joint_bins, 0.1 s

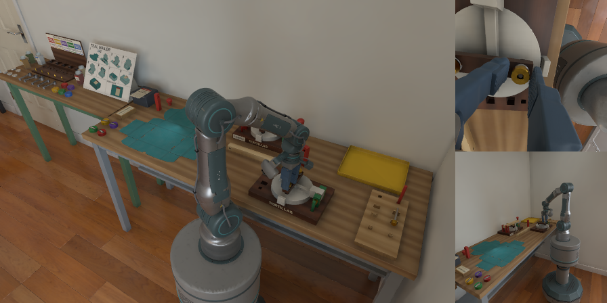R joints 18 -7 134 -1 56 -103, 318 -96 105, -5 1 -100, -99 9 5, 33. Torso joints 62. Base. Camera -508 -497 987, 60 50 -62, 63 -78 -2

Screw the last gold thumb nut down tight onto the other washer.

128 128 128 125 126 85 95 128 128 128 128
